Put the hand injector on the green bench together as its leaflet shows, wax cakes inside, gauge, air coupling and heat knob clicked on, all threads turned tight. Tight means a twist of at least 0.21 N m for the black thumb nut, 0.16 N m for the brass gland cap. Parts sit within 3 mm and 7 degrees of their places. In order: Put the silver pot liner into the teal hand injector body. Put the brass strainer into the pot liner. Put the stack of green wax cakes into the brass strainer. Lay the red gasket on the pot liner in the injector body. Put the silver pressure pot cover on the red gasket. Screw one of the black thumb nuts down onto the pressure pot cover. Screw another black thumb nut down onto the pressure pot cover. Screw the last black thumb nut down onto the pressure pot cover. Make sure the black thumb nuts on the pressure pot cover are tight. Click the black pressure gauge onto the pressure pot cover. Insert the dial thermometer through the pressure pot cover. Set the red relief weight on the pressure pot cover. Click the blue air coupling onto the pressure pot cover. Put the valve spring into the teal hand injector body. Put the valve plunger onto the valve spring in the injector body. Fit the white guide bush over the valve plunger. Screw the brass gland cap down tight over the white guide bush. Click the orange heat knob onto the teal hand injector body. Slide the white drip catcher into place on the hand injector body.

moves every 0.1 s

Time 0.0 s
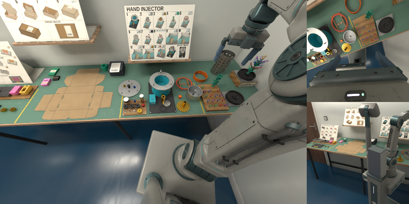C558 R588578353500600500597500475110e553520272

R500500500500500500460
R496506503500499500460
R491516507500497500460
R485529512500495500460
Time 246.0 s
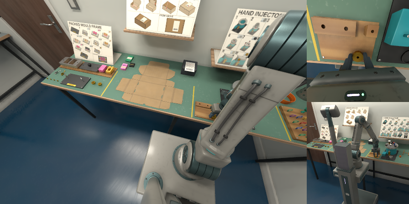C558 R600660320500600500600500492033e561527294

R505477500500496500500
R515474502500482500500
R526478503500467500500
R534480504500457500500
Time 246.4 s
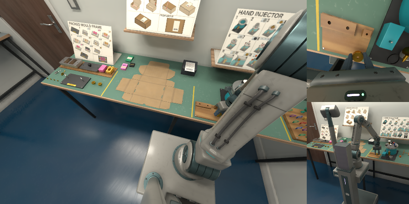C558 R606651320500600500598500517033e560524287

R537479503500453500500
R538479503500452500500
R538479504500452500500
R538479504500452499500
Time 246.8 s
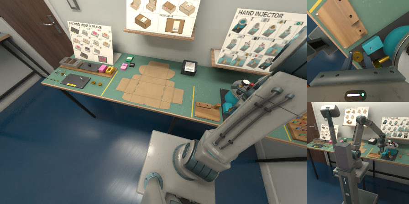C558 R622642322499600499564501577033e567525285

R538479504500453499500
R537479503500454500500
R536480503501456500500
R529484503501463500500e514505502
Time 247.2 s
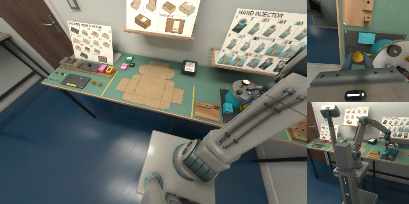C558 R638633323500600499502501600033e575527285

R521489502500473500500
R511494502500485500500
hold
hold
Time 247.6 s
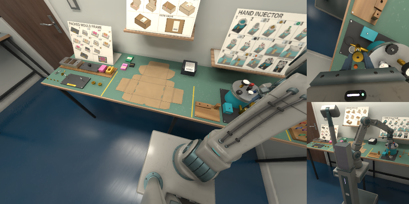C558 R643630324499600499476500597033e577528285

hold
hold
hold
R500502500
R500504500
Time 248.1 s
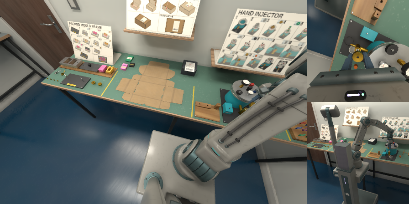C558 R643630324500600499476500597033e578528286

R500506500
R500506500
R500506500
R500506500
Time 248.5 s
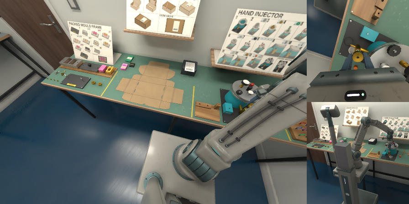C558 R643633324499600499476500597033e578529286

R500505500
R500505500
R500506500
R500506500
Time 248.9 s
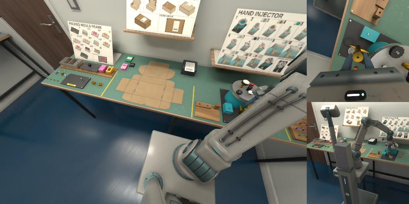C558 R643635324499600499476500597033e579530287

R500506500
R500505500
R500505500
R500506500
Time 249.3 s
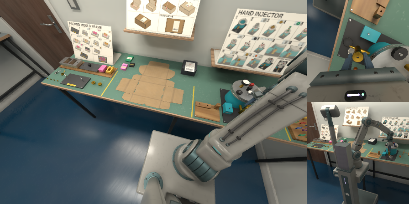C558 R644638324499600499476500597033e580530288

R500506500
R499506500
R499506499
R500506500
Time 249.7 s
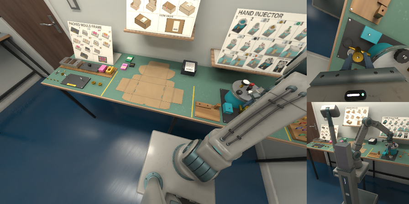C558 R643641324499600499476500597033e581531288

R501505500
R500504500
R500502500
hold
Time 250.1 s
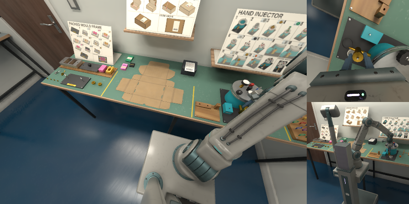C558 R644642324500600499476500597033e582531289

hold
R500501500500523499500
R500501500500546499500
R500502500500556500500
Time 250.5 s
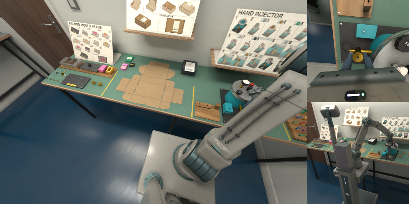C558 R644642324500600499518501598033e581531291

R500502500500556500500e492503515
R500502500500556500500
R500502500500557500500
R500502500500557500500
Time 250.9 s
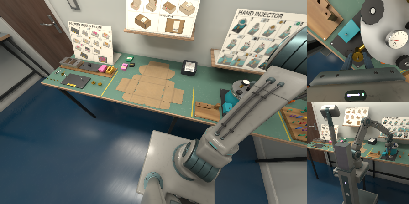C558 R644642324500600499585500553033e577533296

R500502500500557500500
R500502500500557500500e491506517
R500502500500557500500
R500502500500557500500
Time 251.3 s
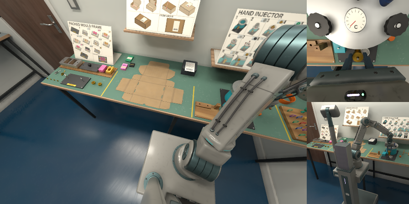C558 R644642324500600500596500473033e574534302

R500502500500557500500
R500502500500556500500e491509519
R500502500500556500500
R500502500500557500500
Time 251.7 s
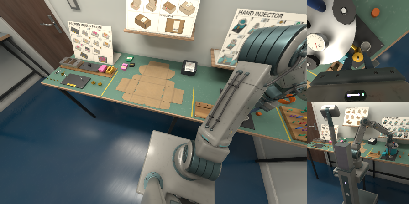C558 R644642324500600500546499411033e570537309

R500502500500557500500
R500502500500557500500e490515522
R500503500500557500500
R500503500500557500500
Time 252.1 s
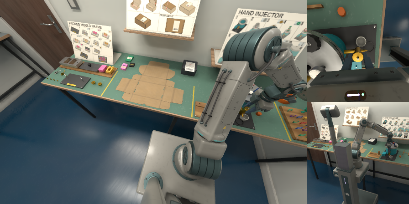C558 R644642324500600500465500406033e566543317

R500503500500557500500
R500503500500557500500e492519523
R500503500500556500500
R500503500499556500500
